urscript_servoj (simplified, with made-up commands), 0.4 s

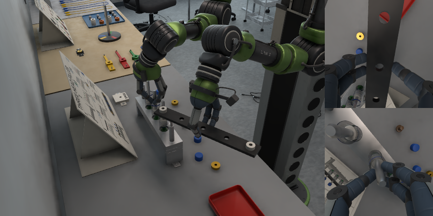R joints -32 18 86 -31 -92 -117, 528 10 969, -13 5 -99, -80 58 13, 1, tips 0 -10 146, 12 12 147, -12 4 145. L joints 2 -3 120 -17 -81 -156, 485 267 1022, 0 0 -100, 88 48 0, 35, tips 0 27 145, 12 -25 146, -12 -25 146. Torso joints 759. Base. Camera 812 802 1549, -30 -75 -59, -92 40 -5
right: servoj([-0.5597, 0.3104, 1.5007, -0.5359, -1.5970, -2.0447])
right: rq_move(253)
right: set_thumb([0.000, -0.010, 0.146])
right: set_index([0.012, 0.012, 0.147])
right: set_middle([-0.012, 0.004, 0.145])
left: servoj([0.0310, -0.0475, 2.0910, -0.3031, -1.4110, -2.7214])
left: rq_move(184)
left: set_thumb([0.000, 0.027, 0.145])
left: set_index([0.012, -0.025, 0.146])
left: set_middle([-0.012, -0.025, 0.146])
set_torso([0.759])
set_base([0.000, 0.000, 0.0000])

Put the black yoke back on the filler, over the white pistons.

right: servoj([-0.5599, 0.3104, 1.5050, -0.5357, -1.6015, -2.0470])
right: rq_move(235)
right: set_thumb([0.000, -0.015, 0.145])
right: set_index([0.012, 0.017, 0.147])
right: set_middle([-0.012, 0.009, 0.145])
left: servoj([0.0309, -0.0469, 2.0920, -0.3032, -1.4123, -2.7218])
left: rq_move(214)
left: set_thumb([0.000, 0.015, 0.141])
left: set_index([0.012, -0.016, 0.144])
left: set_middle([-0.012, -0.013, 0.142])
set_base([0.000, 0.000, 0.0005])
